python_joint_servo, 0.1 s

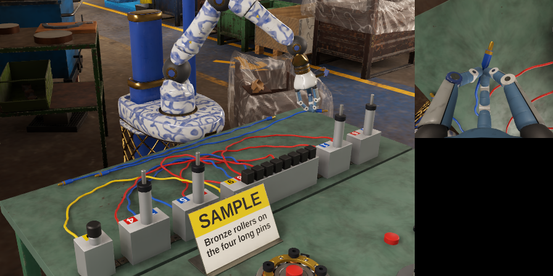R joints -32 27 8 100 -4 37 96, 476 335 93, 21 19 -96, 59 -81 -3, 0, tips 0 -11 147, 6 4 148, -3 4 144. Torso joints 505. Base. Camera 1649 -1074 764, -72 56 -40, 61 79 -1
arm.servo_j([-0.566, 0.468, 0.133, 1.753, -0.073, 0.642, 1.672])
arm.gripper.move(0.000)
arm.move_thumb(0.000, -0.011, 0.147)
arm.move_index(0.006, 0.004, 0.148)
arm.move_middle(-0.003, 0.004, 0.144)
torso.move(0.505)
base.move(0.000, 0.000, 0.000)

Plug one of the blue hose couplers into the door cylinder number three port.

arm.servo_j([-0.610, 0.510, 0.060, 1.679, -0.083, 0.672, 1.816])
arm.gripper.move(0.026)
arm.move_thumb(0.000, 0.014, 0.132)
arm.move_index(-0.023, -0.013, 0.122)
arm.move_middle(0.019, -0.011, 0.126)
